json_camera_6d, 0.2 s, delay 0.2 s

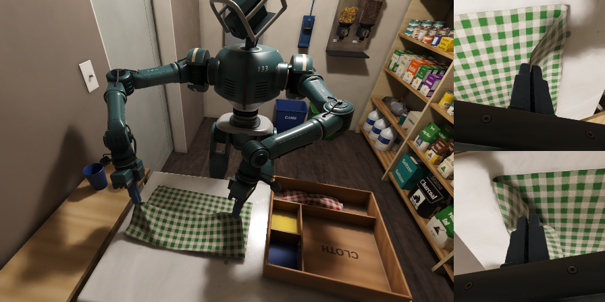R -295 158 741, 11 92 38, 13 -39 91, 2. L 28 193 703, -23 89 40, -43 28 -86, 2. Base. Camera 1535, 2 -79 -61
{"right": {"position": [-0.295, 0.158, 0.741], "rotation": [-0.986, 0.053, 0.159, 0.126, -0.389, 0.913], "gripper": 0.002}, "left": {"position": [0.028, 0.193, 0.703], "rotation": [0.873, 0.372, -0.315, -0.428, 0.275, -0.861], "gripper": 0.002}, "base": [0.000, 0.000, 0.000]}

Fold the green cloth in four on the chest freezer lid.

{"right": {"position": [-0.284, 0.126, 0.819], "rotation": [-0.983, 0.002, 0.184, 0.145, -0.604, 0.784], "gripper": 0.000}, "left": {"position": [0.040, 0.162, 0.780], "rotation": [0.883, 0.393, -0.258, -0.440, 0.499, -0.746], "gripper": 0.000}, "base": [0.000, 0.000, 0.000]}
